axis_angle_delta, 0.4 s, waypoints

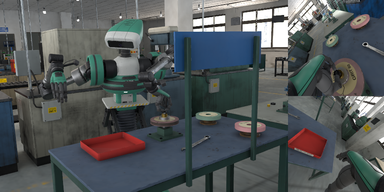R 373 -417 232, 0 1 -100, 100 1 0, 96, tips 15 -12 123, 21 106 124, 4 106 125, -13 107 122, -28 104 102. L 494 75 131, 0 0 -100, 39 -92 0, 7, tips 18 -32 106, 18 -61 108, 7 -45 62, -10 -43 56, -22 -42 51. Base. Camera 1863 -479 475, -94 31 -17, 32 95 -4

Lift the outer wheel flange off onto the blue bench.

right position: 0.0 0.0 0.0
left position: -0.1 0.0 -0.1; rotation: 0.46 0.62 -0.64 0.7; gripper: 1.2; thumb: 0.0 0.4 0.0; index: 0.0 -0.4 0.0; middle: 0.0 0.0 0.1; ring: 0.0 0.0 0.0; little: 0.0 0.0 0.0
base: 0.0 0.0 0.0
